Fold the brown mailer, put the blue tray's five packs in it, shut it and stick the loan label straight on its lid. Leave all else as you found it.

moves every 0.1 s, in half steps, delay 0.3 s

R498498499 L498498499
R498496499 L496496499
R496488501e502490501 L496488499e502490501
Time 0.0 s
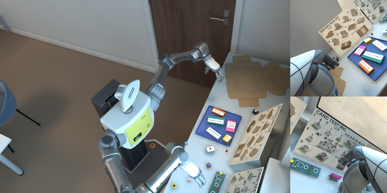C553 R509890396499600500575500434104t509490633i525612635m507613635r489613631e428845350 L558893573500600500425500566104t509510633i525388635m506387635r489387631e478895620

R496478501e502480501 L496476501e500478500
R496468501e502468501 L498466501e500468500
R498460499e502462501 L496458501e502460501
R498450499e502456501 L496450499e506454500
R498444499e502452501 L498444499e506450500
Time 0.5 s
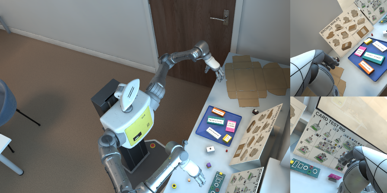C553 R509887396499600500575500434104t509490633i525612635m507613635r489613631e428843350 L558889573500600500425500566104t509510633i525388635m506387635r489387631e478893620

R496446499e502452501 L498446499e504450499
R496450499e502452501 L496448499e502450501
R496452501e502454501 L496450499e502452501
R496452501e502456501 L498452501e502454501
R498456499e502458501 L498456501e500458500
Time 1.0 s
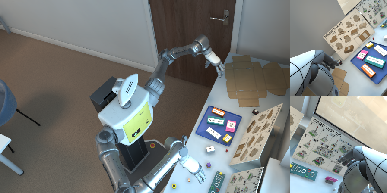C553 R509874396499600500575500434104t509490633i525612635m507613635r489613631e428831351 L558877573500600500425500566104t509510633i525388635m506387635r489387631e478881620

R498456499e502458501 L496456499e500456500
R498454499e502456501 L496452499e502454501
R496456501e502458501 L496454499e502456501
R496458501e502460501 L498458501e502460499
R496456499e502458501 L498456501e502458499
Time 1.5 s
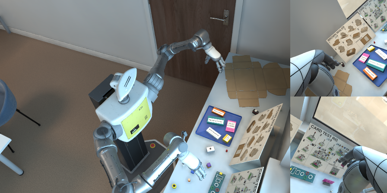C553 R509863396499600500575500434104t509490633i525612635m507613635r489613631e428820351 L558865572500600500425500566104t509510633i525388635m506387635r489387631e478869620

R496454499e502456501 L498454499e502454501
R496454499e502456501 L496452499e502454501
R496456501e502458501 L496454499e502456501
R498456501e502458501 L496456501e502458501
R498460499e502464501 L496460501e500462500
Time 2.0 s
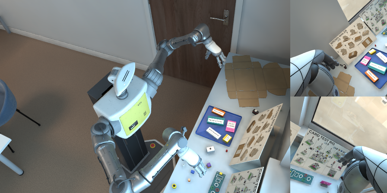C553 R509850396499600500575500434104t509490633i525612635m507613635r489613631e428806351 L558853573500600500425500566104t509510633i525388635m506387635r489387631e478856620

R496460499e502464501 L496460501e502462499
R496460499e502462501 L498460499e502460499
R496458501e502458501 L496458499e502458499
R496460501e502460501 L496458499e500458500
R496462501e502462501 L496462499e500460500
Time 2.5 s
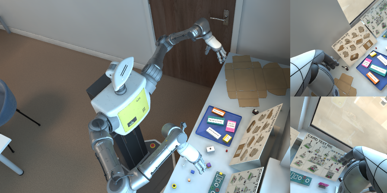C553 R509841396499600500575500434104t509490633i525612635m507613635r489613631e428798351 L558844573500600500425500566104t509510633i525388635m506387635r489387631e478848620

R496472499e502470499 L496470499e498468499
R498482499e502482499 L496482501e499480498
hold
hold
L498496499
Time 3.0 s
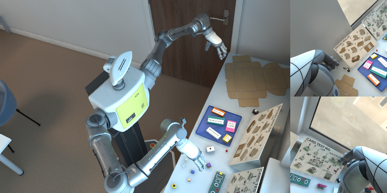C553 R509832396499600500575500434104t509490633i525612635m507613635r489613631e428788350 L558835573500600500425500566104t509510633i525388635m506387635r489387631e478838620

hold
hold
hold
L497504497
L501514490499500504500e512508495
L506528481498498508500e520520489
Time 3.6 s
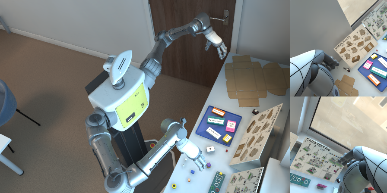C553 R509832396499600500575500434104t509490633i525612635m507613635r489613631e428787350 L558835573500600500425500566104t509510633i525388635m506387635r489387631e478837620

L511542470497498510500e525528484
L513556456497498512500e531536478
L514564444496498513500e539544472
L514572431497498516500e548548464
L514578417499500518500e554550459
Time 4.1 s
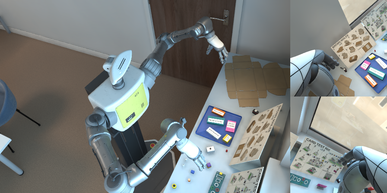C553 R509832396499600500575500434104t509490633i525612635m507613635r489613631e428787350 L560842568494600498424496565104t509510633i525388635m506387635r489387631e481841618

L512580401499502518500e560552451
L507580390501504517500e562554443
L502578378504504516500e567554434
L495572367504506514500e569550428
L489566359507508512500e571546423
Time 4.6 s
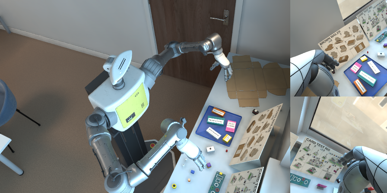C553 R509832396499600500575500434104t509490633i525612635m507613635r489613631e428787350 L564862547477597497426485565104t509510633i525388635m506387635r489387631e493853609

L481556357508510509500e572538419
L474548359509510505500e568532416
L468540366510510501500e565526415
L464532373509512496500e562518416
L461524382510512495500e557512419
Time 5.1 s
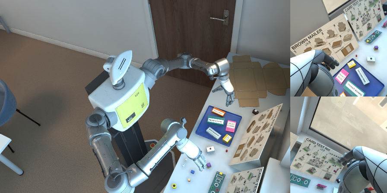C553 R509832396499600500575500434104t509490633i525612635m507613635r489613631e428787350 L562880513465594506433471568104t509510633i525388635m506387635r489387631e511864591

L459518392510512493500e554506422
R496498501 L461512405509510492500e546500428
L463510420507508492500e539498437
L467506436505508491500e533496445
L471504450505506491500e528496454
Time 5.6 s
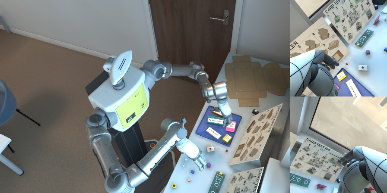C553 R509832396499600500575500434104t509490633i525612635m507613635r489613631e428787351 L553888483469593520439465571104t509510633i525388635m506387635r489387631e527868570

L478502462502506492500e521494462
L483500472502504494500e514496473
L488498484e507496483
hold
hold
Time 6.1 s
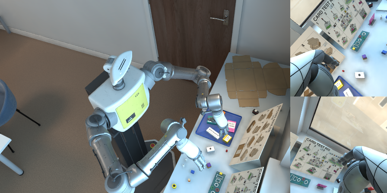C553 R509832396499600500575500434104t509490633i525612635m507613635r489613631e428787351 L547890469478594526441465573104t509510633i525388635m506387635r489387631e535867557

hold
hold
hold
L496496501
hold
hold
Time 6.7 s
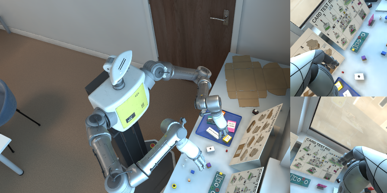C553 R509832396499600500575500434104t509490633i525612635m507613635r489613631e428787351 L546890468478594526441466573104t509510633i525388635m506387635r489387631e536866555

hold
B500502501
B499507504
B497515507
B495523511
B494531516
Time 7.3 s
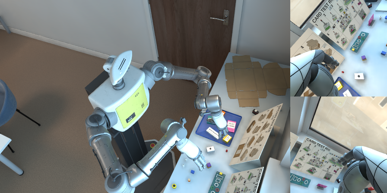C553 R509832396499600500575500434104t509490633i525612635m507613635r489613631e429787351 L546890468478594526441466573104t509510633i525388635m506387635r489387631e536866556

B493538520
B491545523
B490551526
B489556529
B488561531
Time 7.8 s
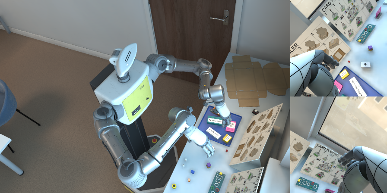C553 R522832415500600500579500438104t509490633i525612635m507613635r489613631e442787363 L555890488477594525437466570104t509510633i525388635m506387635r489387631e539866573

B487564533
B486567535
B485569536
B485570536
R496498501 B486569535
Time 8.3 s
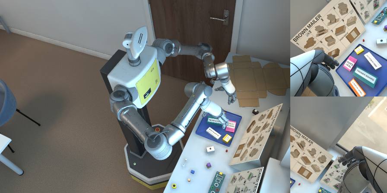C553 R545832455499600500585500447104t509490633i525612635m507613635r489613631e469787393 L569890532474594523430466563104t509510633i525388635m506387635r489387631e545866612

L496498499 B486567535
B487566534
B488562532
B488558530
B489553528
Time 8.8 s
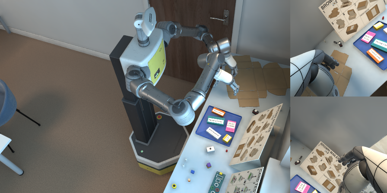C553 R566832505499600500591500459104t509490633i525612635m507613635r489613631e499787434 L580890584471594519423466553104t509510633i525388635m506387635r489387631e545866661

B491547524
B492541521
B493534517
B495526514
B497518509
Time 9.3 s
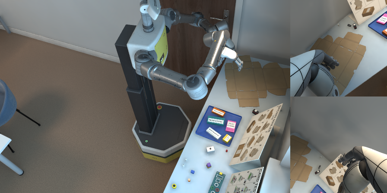C553 R577832545499600499595500468104t509490633i525612635m507613635r489613631e518787469 L584890626470594516418466545104t509510633i525388635m506387635r489387631e542866699

B498509505
hold
hold
hold
hold
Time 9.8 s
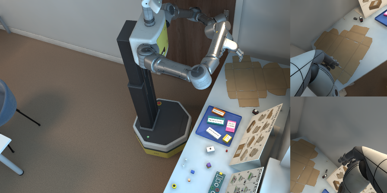C553 R580832560499600499596500471104t509490633i525612635m507613635r489613631e525787485 L584890641469594515416466542104t509510633i525388635m506387635r489387631e539866716

hold
hold
hold
hold
hold
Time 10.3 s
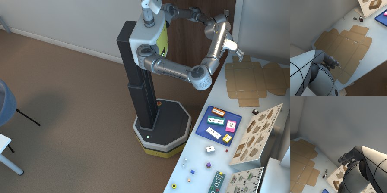C553 R580832560499600500596500471104t509490633i525612635m507613635r489613631e526787485 L584890641469594515416466542104t509510633i525388635m506387635r489387631e538866716

R496500501502500501500
R497506512508502502500
R495512524518504503500e502514499
R494520536527508506500e502514499
R489524545539510509500e501524496
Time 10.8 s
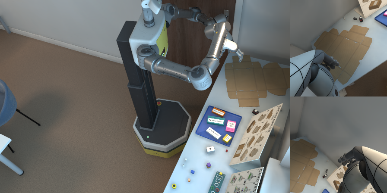C553 R580833561499600502596502471104t509490633i525612635m507613635r489613631e526788485 L584890640469594515416466542104t509510633i525388635m506387635r489387631e538866716

R488528557548514514500e503534497
R486526569557520519500e504542495
R485522579566528523500e505546497
R485516585575534530500e503552497
R489506588582542539500e501556496
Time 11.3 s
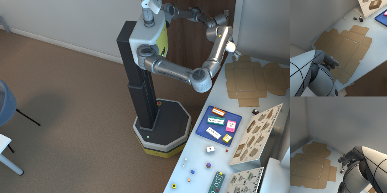C553 R578838573492595531592519466104t509490633i525612635m506613635r489613631e526792485 L584890640469594515416466542104t509510633i525388635m506387635r489387631e538866716

R496494586590550549500e501560496
R507480581596556557500e497568497
R522470569601564567500e495574496 Le505502497
R540464549602570578500e492576498
R562468524605574589500e490582499
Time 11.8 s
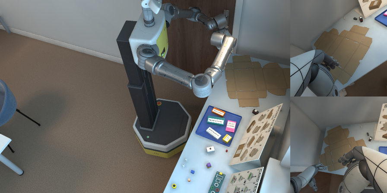C553 R576839598490548587563571468104t509490633i525612635m506613635r489613631e528803485 L584890640469594515416466542104t509510633i525388635m506387635r489387631e538866716

R584472499609578598500e485584500
R597488474613580604500e482590503
R598498458615578605500
R587498452615570598500
R568492461614560588500
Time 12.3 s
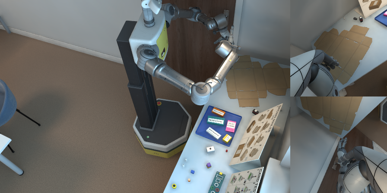C553 R594828607548474584489593535104t509490633i525612635m506613635r489613631e526821485 L584890640469594515416466542104t509510633i525388635m506387635r489387631e538866716

R550486471614554579500e503560534
R536490475614550575500e508552538
R526500474613548570500e509550542
R522520469609548567500e508550544
R515536463606552564500e508544544
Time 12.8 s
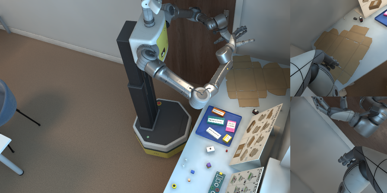C553 R616827595598490514486500599104t509490633i525612635m506613635r489613631e525837489 L584890640469594515416466542104t509510633i525388635m506387635r489387631e538866716

R505554462601554561500e507542546
R496566465594554557500e506538543
R486578469586556554500e505536545
R482594463575562557500e505536547
R484612456557564562500e504538551
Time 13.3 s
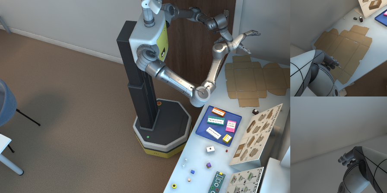C553 R621839586586549490547429553104t509490633i525612635m506613635r489613631e527848499 L584890640469594515416466542104t509510633i525388635m506387635r489387631e538866716

R489628451536554571500
R490630455519538572500
R483622464510522572500e498530543
R474608474508512567500e496528541
R467594486510504559500e496524536
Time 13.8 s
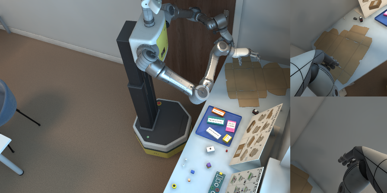C553 R617868576541591493590459485104t509490633i525612635m506613635r489613631e527858510 L584890641469594515416466542104t509510633i525388635m506387635r489387631e538866716

R464578496512502551500e497520530
R463564499512498545500e497516526
R466550503510496536500
R469536506510496530500
R474526505508498521500
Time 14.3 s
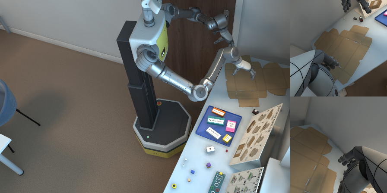C553 R607895572487599501596512476104t509490633i525612635m506613635r489613631e525865519 L584890640469594515416466542104t509510633i525388635m506387635r489387631e538866716

R482514503506500514500
R491506502
R496500499
hold
hold
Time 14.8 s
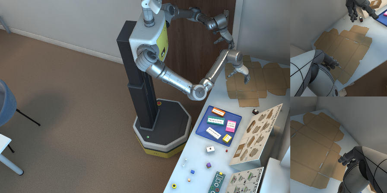C553 R601903574466594507592534480104t509490633i525612635m506613635r489613631e524867522 L584890640469594515416466542104t509510633i525388635m506387635r489387631e538866716

hold
hold
R496496499
R494496498
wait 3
Lt500497501i501497499m500499500
Lt503480504i503485493m500489499r499496499
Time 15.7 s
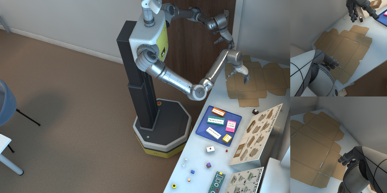C553 R600902574467594507592534480104t509490633i525612635m506613635r489613631e524867522 L584890640469594515416466542104t509510633i525388635m506387635r489387631e538866716

Lt510441502i507468481m500471493r496482494
Lt513423491i510463472m500460483r492467484
Lt514428480m500460475r490467479
Lm499475480r491477481
Lt504480488i502493491r495486485
Li502493491m500495494
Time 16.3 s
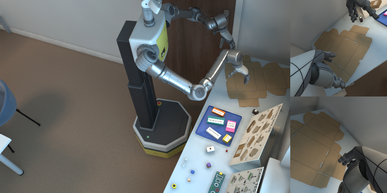C553 R600902574467594507592534480104t509490633i525612635m506613635r489613631e524867522 L584890640469594515416466542076t520443633i534353614m507350623r482359620e538866716

Lt501497497
Rt500503501i501503499m500501500 Lt500499499
Rt503520504i503516493m500510499r499504499
Rt510559502i508532481m500527493r496518494
Rt513577491i510537472m500542482r492530485
